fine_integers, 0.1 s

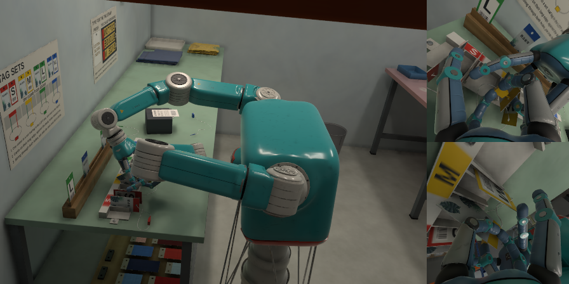R 461 -61 70, -57 8 -82, -82 1 57, 0, tips 0 -5 111, 76 0 121, 0 6 111, -76 0 122. L 468 -26 72, 88 -1 -48, 47 -7 88, 9, tips 0 11 110, 76 0 122, 0 -12 111, -85 0 117. Base. Camera 218 1046 788, 1 -89 -46, -100 -5 8
46129,-6112,6975,18670,-19362,-6630,0,0,-482,11087,7616,0,12141,0,618,11104,-7629,0,12167,46835,-2605,7246,16341,15101,9666,908,0,1083,11042,7582,0,12191,0,-1165,11091,-8511,0,11745,0,0,0

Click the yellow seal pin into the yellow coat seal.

46107,-6051,6956,18675,-19361,-6638,19,0,1161,9335,7618,0,12138,0,-1611,9051,-7669,0,12156,46785,-2984,7198,16353,15087,9648,0,0,-456,9727,7617,0,12191,0,1157,8957,-8569,0,11732,4,-3,1
